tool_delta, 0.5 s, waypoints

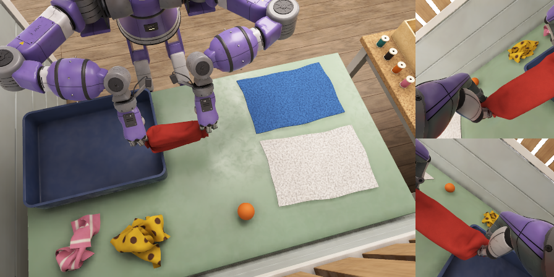R -210 864 344, 0 100 0, 25 0 -97, 0, tips 16 37 126, 21 50 126, 7 48 126, -13 47 121. L -9 864 389, 0 100 0, -25 0 97, 0, tips 16 -36 125, 22 -51 126, 5 -51 126, -12 -47 121. Base. Camera 1040, 1 93 37, 100 -1 0

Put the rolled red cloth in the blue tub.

R500500500t503537482i497479490m497490494r500500500 L500500500t503465483i497521490m500510494r500500500 B501489500
